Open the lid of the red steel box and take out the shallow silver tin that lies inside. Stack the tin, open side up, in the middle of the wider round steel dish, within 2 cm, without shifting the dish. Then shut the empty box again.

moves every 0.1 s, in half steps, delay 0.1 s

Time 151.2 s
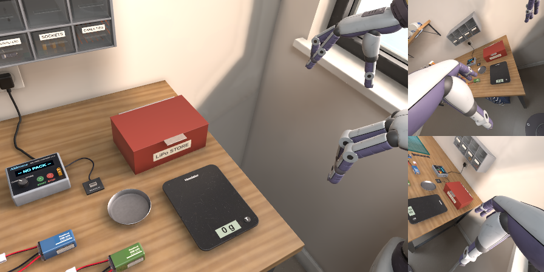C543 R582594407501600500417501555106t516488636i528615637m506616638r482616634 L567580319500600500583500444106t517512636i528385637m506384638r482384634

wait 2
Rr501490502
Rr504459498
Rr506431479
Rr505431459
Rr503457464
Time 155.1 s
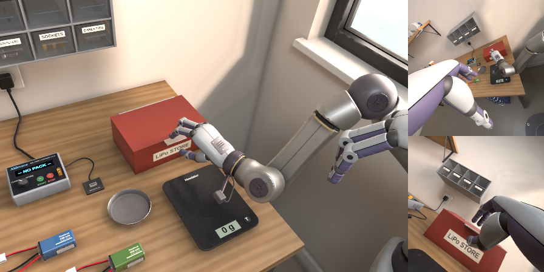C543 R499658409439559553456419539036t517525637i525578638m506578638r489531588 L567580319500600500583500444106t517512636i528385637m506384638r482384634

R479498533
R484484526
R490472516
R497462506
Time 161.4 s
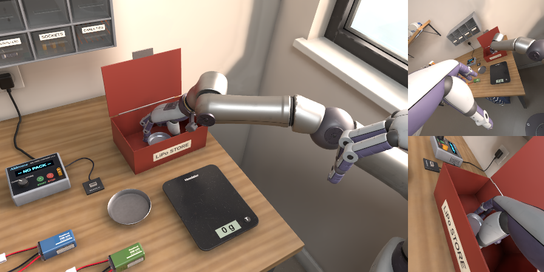C543 R487679431500600505405499531091t516498638i527605639m506605638r489529580 L567580319500600500583500444106t517512636i528385637m506384638r482384634

Rt500505501m500498500r500499495
R497502499t501506501i500498500m500498500r500499495
Rt501506500r500500495
Rr500500496
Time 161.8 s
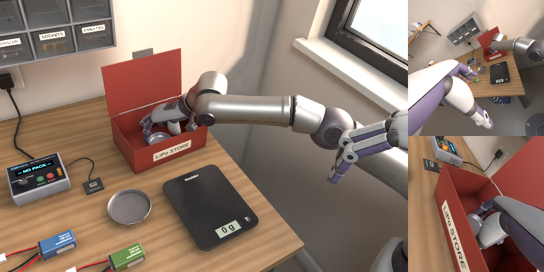C543 R487678431500600505405499531086t516501639i527603639m506603638r489527574 L567580319500600500583500444106t517512636i528385637m506384638r482384634

Rt501505500i500499500m500499500
Rt501505500i500499500m500498500
R498504501t501506500i500498500
Rm500498500
R500500500500500500500t500506500i500498499m500498499
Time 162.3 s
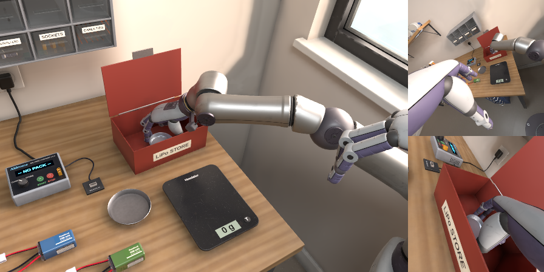C543 R487678431500600505405499531082t516503638i527601639m506601638r489528571 L567580319500600500583500444106t517512636i528385637m506384638r482384634

Rt500506500i500498499m500497499
Rt500505500i500497500m500497500
Rt500505500i500496500m500496500
Rt500505499i500496500m500496500
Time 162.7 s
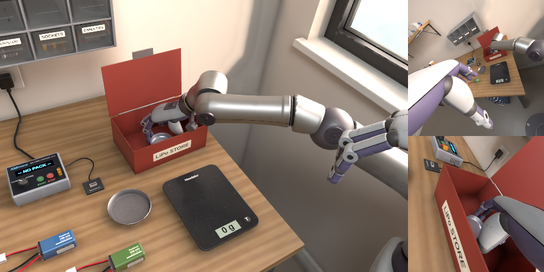C543 R488678431501600505405499531074t516508638i527598639m505598638r489528571 L567580319500600500583500444106t517512636i528385637m506384638r482384634

hold
Rt501505500i500496500m500496500
Rt501507499i500494499m500494499
hold
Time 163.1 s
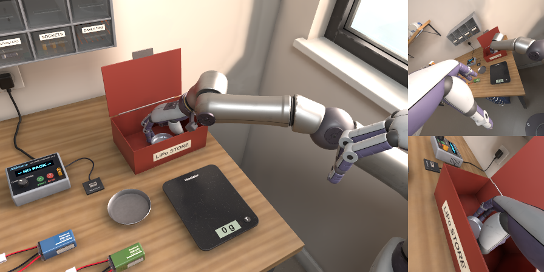C543 R488678431500600505405499531066t517512637i526594639m506594637r489528571 L567580319500600500583500444106t517512636i528385637m505384638r482384634

Rt500508499i500495499m500494499
Rt500510499i500494500m500494500
Ri500494500m500494500
Rm500494500
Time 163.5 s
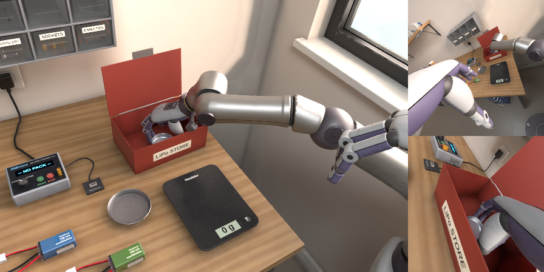C543 R487678431500600505405499531063t517512637i526592638m505591637r489528571 L567580319500600500583500444106t517512636i528385637m506384638r482384634

R500502500
hold
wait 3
R496486500502494504500
R488466499504488507500
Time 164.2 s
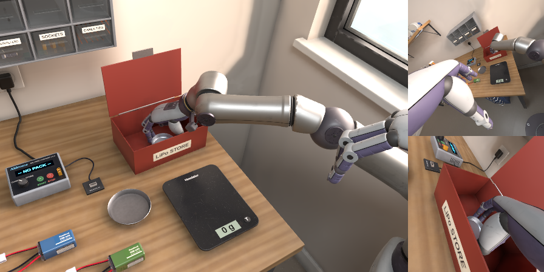C543 R487678431500600505405499530063t517512637i526592638m506591638r489528571 L567580319500600500583500444106t517512636i528385637m506384638r482384634

R480436492506484515500
R475416482507482519500
R473406466507488519500
R472416451506494515500
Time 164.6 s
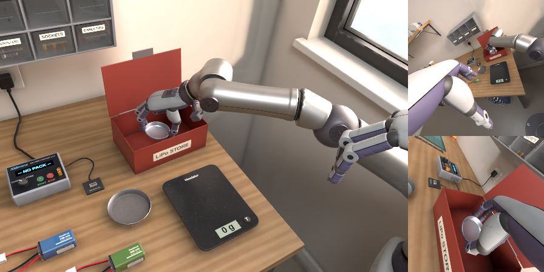C543 R482663428488599509403487519063t517512637i526592638m505591638r489528571 L567580319500600500583500444106t517512636i528385637m505384638r482384634

R476430433505500513500
R479454421505502509500
R483478407503502505500
R482496397
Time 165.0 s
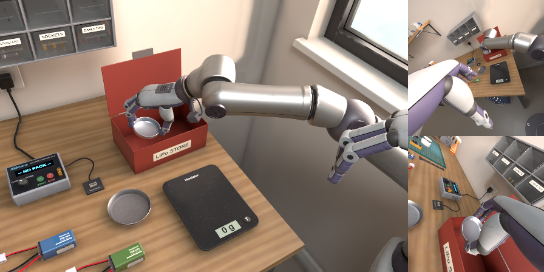C543 R477650413480597513404478518063t517512637i526592638m505591638r489528571 L567580319500600500583500444106t517512636i528385637m506384638r482384634

R483516394
R481534399497500499500
R479546405495498498500
R478556415
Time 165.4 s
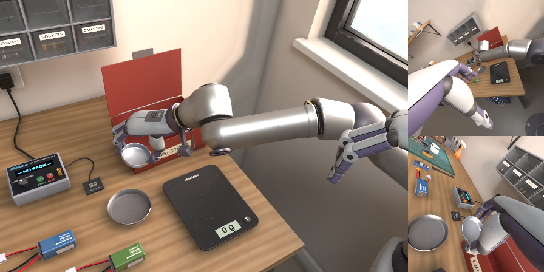C543 R473655390480597512404478518063t517512637i526592638m505591638r489528571 L567580319500600500583500444106t517512636i528385637m505384638r482384634

R481554433496500497500
R482550444495498498500
R484540461
R489528474497500499500
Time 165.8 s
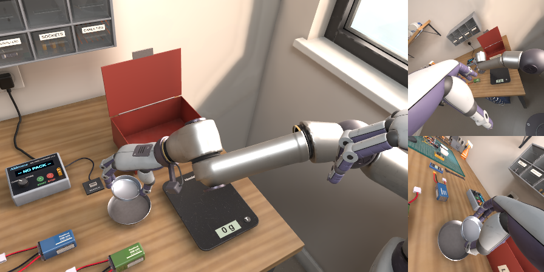C543 R469666376482598509404480518063t517512637i526592638m505591638r489528571 L567580319500600500583500444106t517512636i528385637m506384638r482384634

R495514487
hold
hold
hold
hold
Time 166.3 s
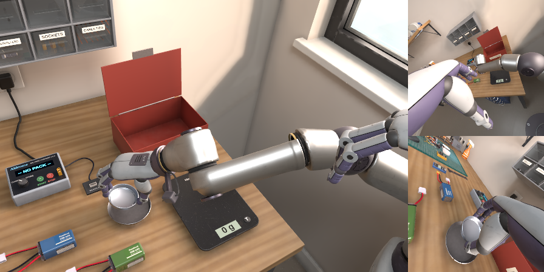C543 R468669374482598508404481518063t517512637i526592638m506591638r489528571 L567580319500600500583500444106t517512636i528385637m506384638r482384634

R508514498t499511500i500494500m500494499
R516526496501498497500
R512528498
R504524500
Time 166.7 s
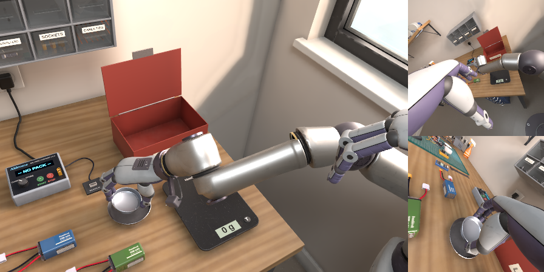C543 R470673373483598508403482517063t516512637i526591638m506591638r489528571 L567580319500600500583500444106t517512636i528385637m506384638r482384634

R500522500
R499518498
R500510500
R500508500t501510499i500495500
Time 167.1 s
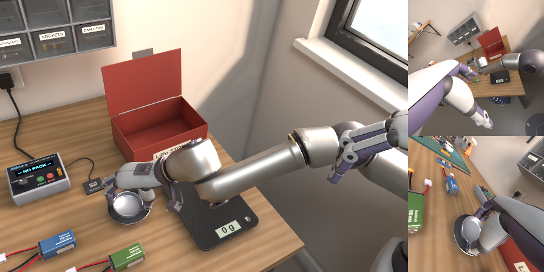C543 R471676373483598508403482517063t515512637i526591638m506591638r489528571 L567580319500600500583500444106t517512636i528385637m505384638r482384634

hold
hold
R498504501t501505500i500497500m500497499
R496500500t500500501i500499500m500499500
Rt500499500i500501500m500501500
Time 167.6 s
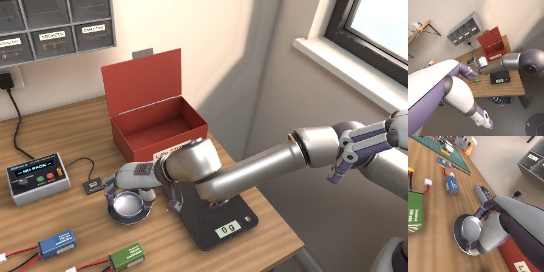C543 R471676373483598508403482517063t516512637i526592638m505592638r489528571 L567580319500600500583500444106t517512636i528385637m506384638r482384634

Rt500499500i500502500m500502500
R498500501t500498500i500503500m500503500
Rt500497500i500503500m500503500
R500496500t500497500
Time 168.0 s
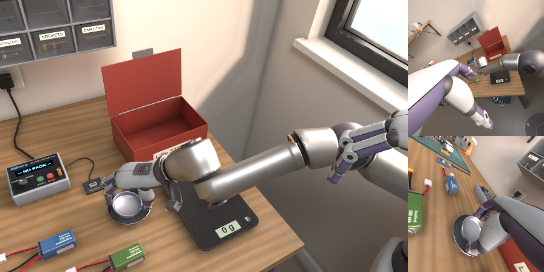C543 R470676373483598508403482517067t515511637i526594638m506594638r489528571 L567580319500600500583500444106t517512636i528385637m506384638r482384634

R500492500t500497500i500501500
R498482501
R500474500r500500505
R500468500t501500500r500501510
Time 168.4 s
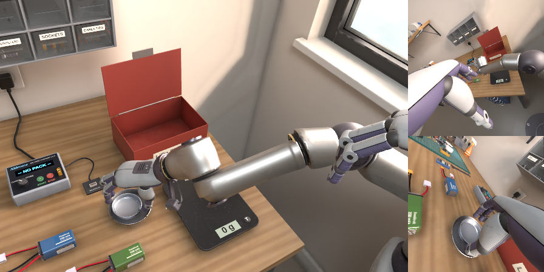C543 R470674373483598508403482517072t515508637i527596638m506596638r489528571 L567580319500600500583500444106t517512636i528385637m506384638r482384634

R500466500t501500500r500501512
R500480500r500502510
Rr500502508
R500500500r500502505
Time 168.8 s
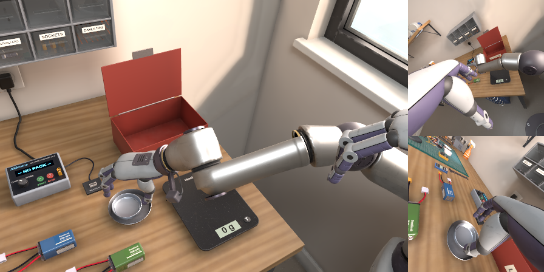C543 R470668373483598508403482517072t516507637i527596638m506596638r489529582 L567580319500600500583500444106t517512636i528385637m505384638r482384634

Rr500501503
R501496502t501501500i500498500m500497500r500501502
R503486514502504504500t501507500i499492500m500492500
R505470531505506509500t500511500i499489500m500488500
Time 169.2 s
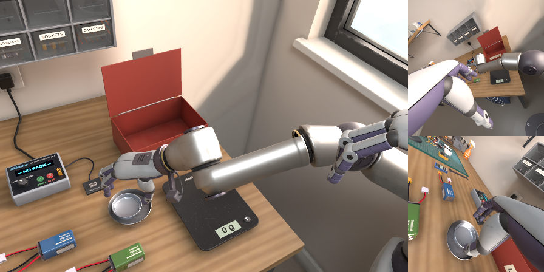C543 R470668373483598508403482517072t516508637i527596638m505596638r489530588 L567580319500600500583500444106t517512636i528385637m506384638r482384634

R508452550506510512500t500511500i499489500m500488500
R509440565507512517500t500510500i499489500m500489500
R511434573507514519500t500509500i499494500m500495500
R514434574508516520500t500503500i500495500m500496500
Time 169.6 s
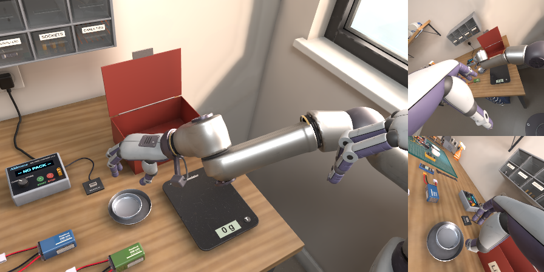C543 R471658383475596514407472523047t517519637i525583638m506582638r489531588 L567580319500600500583500444106t517512636i528385637m506384638r482384634

R512436570508516520500t500503500
R514436574509514522500t500503499i500496499m500496499r500500499
R513436572509514522500t500502500i500499500m500499500r500499500
R515436576510516524500t500501500r500499500
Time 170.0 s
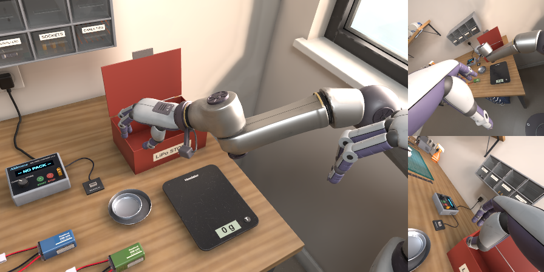C543 R474643400463590524415457531037t517524637i525578638m506577638r489531588 L567580319500600500583500444106t517512636i528385637m506384638r482384634

R512438575510516524500i500501500m500501500r500500501
R513438577510514524500m500501500
R510442576510514524500r500501500
R510444580511516526500
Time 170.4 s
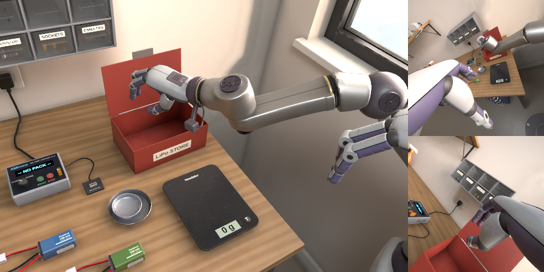C543 R476629417451580535429440536036t517525637i525577638m506577638r489530589 L567580319500600500583500444106t517512636i528385637m505384638r482384634

R506450580511514526500
R501458576510512524500
R497470572508512520500
R493482560507510519500
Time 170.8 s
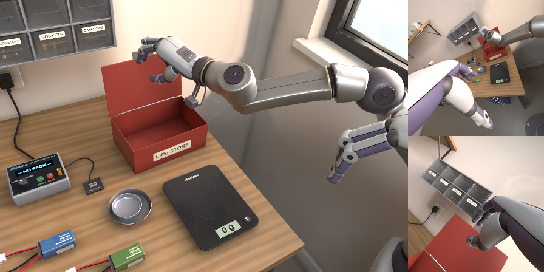C543 R477618435442566547445425538036t517525637i525577638m506578638r489531588 L567580319500600500583500444106t517512636i528385637m506384638r482384634

R491492548506508515500
R491496534503506510500
R494498519
hold
